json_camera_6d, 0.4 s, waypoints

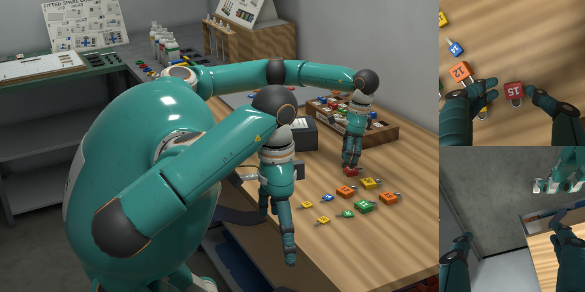R 104 149 949, 8 89 45, -15 -43 89, 126, tips 0 -75 146, 12 74 147, -12 74 147. L 370 37 1577, -13 91 40, 5 -40 92, 45, tips 0 32 145, 12 -31 146, -12 -30 146. Base. Camera 818, -8 -89 -45
{"right": {"position": [0.104, 0.149, 0.949], "rotation": [-0.986, 0.136, -0.101, -0.150, -0.432, 0.889], "gripper": 0.126, "thumb": [0.000, -0.075, 0.146], "index": [0.012, 0.074, 0.147], "middle": [-0.012, 0.074, 0.147]}, "left": {"position": [0.370, 0.037, 1.577], "rotation": [-0.991, -0.137, -0.006, 0.049, -0.400, 0.915], "gripper": 0.045, "thumb": [0.000, 0.032, 0.145], "index": [0.012, -0.031, 0.146], "middle": [-0.012, -0.030, 0.146]}, "base": [0.000, 0.000, 0.000]}

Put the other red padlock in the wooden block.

{"right": {"position": [0.104, 0.149, 0.949], "rotation": [-0.986, 0.136, -0.100, -0.150, -0.432, 0.889], "gripper": 0.126, "thumb": [0.000, -0.075, 0.146], "index": [0.012, 0.074, 0.147], "middle": [-0.012, 0.074, 0.147]}, "left": {"position": [0.371, 0.050, 1.586], "rotation": [-0.990, -0.139, -0.001, 0.054, -0.397, 0.916], "gripper": 0.045, "thumb": [0.000, 0.032, 0.145], "index": [0.012, -0.031, 0.146], "middle": [-0.012, -0.030, 0.146]}, "base": [0.000, 0.000, 0.000]}
